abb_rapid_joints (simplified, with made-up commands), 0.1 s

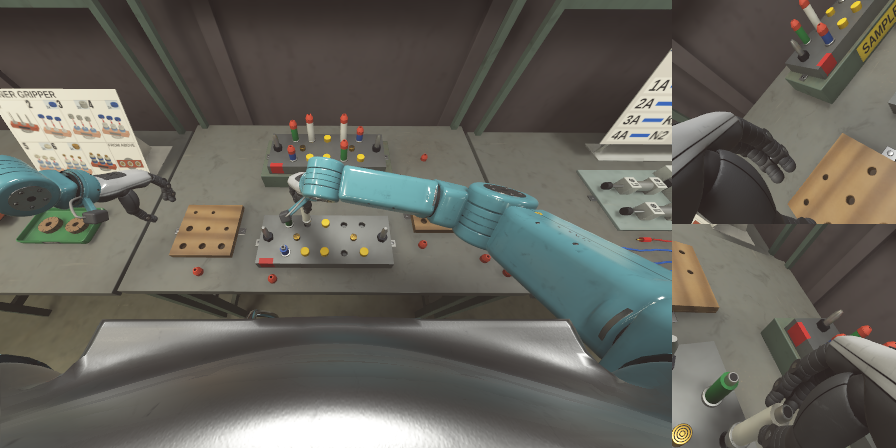R joints 58 7 -81 91 27 -71 55, 442 86 138, 0 0 -100, 87 49 0, 14, tips 15 31 124, 25 60 125, 7 60 125. L joints 42 92 -62 115 68 -33 21, 402 421 192, 0 0 -100, -97 23 0, 45, tips 15 -16 124, 24 -77 125, 7 -77 125. Torso joints 445. Base. Head 0 60. Camera 97 1 635, 50 0 -87, 0 -100 0
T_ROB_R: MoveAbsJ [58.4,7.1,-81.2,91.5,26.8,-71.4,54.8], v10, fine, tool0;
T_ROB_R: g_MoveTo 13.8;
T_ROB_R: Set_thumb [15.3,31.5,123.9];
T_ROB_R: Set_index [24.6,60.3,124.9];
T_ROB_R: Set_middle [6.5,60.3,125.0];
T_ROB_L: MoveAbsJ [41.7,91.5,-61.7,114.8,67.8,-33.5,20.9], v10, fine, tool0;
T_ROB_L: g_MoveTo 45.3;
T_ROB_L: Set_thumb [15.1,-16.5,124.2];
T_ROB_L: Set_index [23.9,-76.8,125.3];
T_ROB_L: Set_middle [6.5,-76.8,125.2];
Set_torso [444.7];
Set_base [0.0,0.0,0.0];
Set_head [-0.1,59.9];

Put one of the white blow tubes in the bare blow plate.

T_ROB_R: MoveAbsJ [57.9,6.8,-81.4,90.9,26.1,-70.8,55.0], v50, fine, tool0;
T_ROB_R: g_MoveTo 0.0;
T_ROB_R: Set_thumb [17.1,47.0,118.9];
T_ROB_R: Set_index [22.9,52.5,122.2];
T_ROB_R: Set_middle [6.1,52.5,121.8];
T_ROB_L: MoveAbsJ [41.6,91.5,-61.7,114.8,67.9,-33.4,20.8], v10, fine, tool0;
T_ROB_L: g_MoveTo 45.0;
T_ROB_L: Set_thumb [14.9,-16.6,124.2];
T_ROB_L: Set_index [23.9,-76.9,125.2];
T_ROB_L: Set_middle [6.1,-76.8,125.2];
Set_base [0.0,-0.1,0.0];
